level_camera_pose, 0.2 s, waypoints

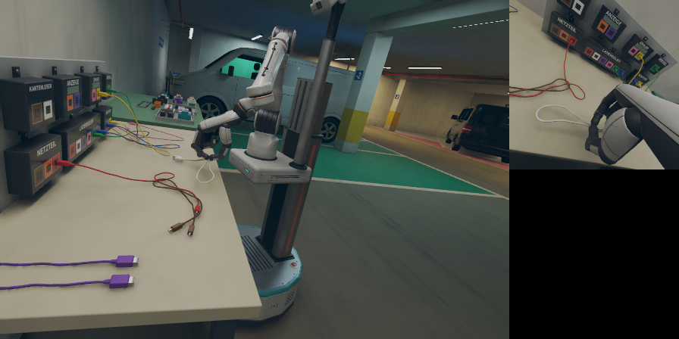R -110 300 917, -2 100 -1, -100 -2 3, 0, tips 25 55 155, 27 76 157, 9 64 89, -15 61 80, -31 59 72. Base. Camera 1210, 6 31 95, 98 -18 0
R472575479498600499400498503000t500500500i500500500m500500500r500500500l500500500 B500500500

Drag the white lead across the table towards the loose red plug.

R478576474499600499400499499000t500507496i501492496m500499500r500501500l501500501
